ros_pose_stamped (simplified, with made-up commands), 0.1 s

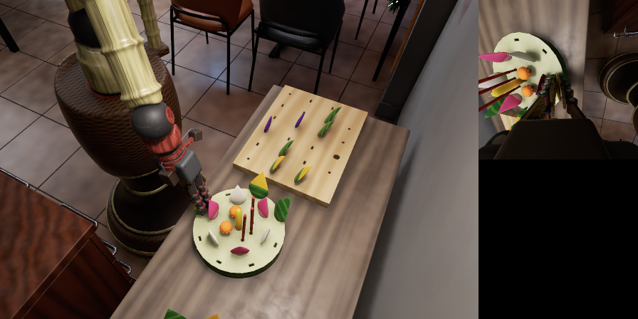R 542 -59 885, 28 10 -96, -90 -33 -30, 10. Base. Camera 935 -266 1640, -46 39 -80, 66 75 -1
pose: {position: {x: 0.5422, y: -0.0587, z: 0.8847}, orientation: {x: -0.811, y: 0.566, z: -0.085, w: 0.123}}
gripper: {position: 0.0099}
base: {forward: 0.0000, left: 0.0000, turn_left: 0.000}

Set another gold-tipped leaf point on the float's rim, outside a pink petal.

pose: {position: {x: 0.5424, y: -0.0590, z: 0.8850}, orientation: {x: -0.811, y: 0.565, z: -0.085, w: 0.123}}
gripper: {position: 0.0180}
base: {forward: 0.0001, left: 0.0001, turn_left: 0.000}
